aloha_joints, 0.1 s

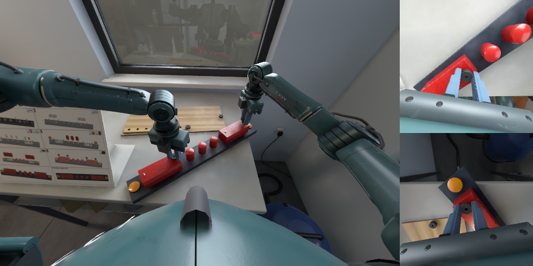R joints 68 29 -56 72 -116 104 116, 566 -213 83, 0 0 -100, -99 -14 0, 23. L joints 103 30 -110 115 95 -73 -116, 379 84 82, 0 0 -100, -32 -95 0, 23. Torso joints 345. Base. Head -1 46. Camera 109 -2 474, 70 -1 -72, -2 -100 0
[1.797, 0.519, -1.921, 2.008, 1.656, -1.276, -2.030, 0.20, 1.185, 0.498, -0.976, 1.254, -2.031, 1.821, 2.028, 0.20, 0.345, 0.000, 0.000, 0.000, -0.020, 0.800]

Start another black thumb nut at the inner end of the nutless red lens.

[1.793, 0.523, -1.919, 2.010, 1.647, -1.277, -2.534, 0.15, 1.157, 0.481, -0.923, 1.255, -2.076, 1.847, 2.521, 0.15, 0.345, 0.000, 0.000, 0.000, -0.020, 0.800]
